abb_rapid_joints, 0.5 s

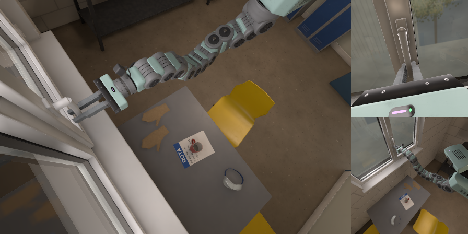R joints 16 25 -14 16 -15 -18 0, 999 3 1623, 100 -1 -9, -1 -100 5, 18. Torso joints 544. Base. Camera 952 254 2171, -33 -13 -93, -78 60 19
MoveAbsJ [16.1,24.6,-13.9,15.9,-15.1,-17.8,-0.5], vmax, fine, tool0;
g_MoveTo 17.7;
Set_torso [544.1];
Set_base [0.0,0.0,0.0];

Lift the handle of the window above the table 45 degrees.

MoveAbsJ [20.4,25.1,-14.9,15.4,-15.1,-17.6,-23.1], vmax, fine, tool0;
g_MoveTo 0.3;
Set_base [0.0,0.1,0.1];
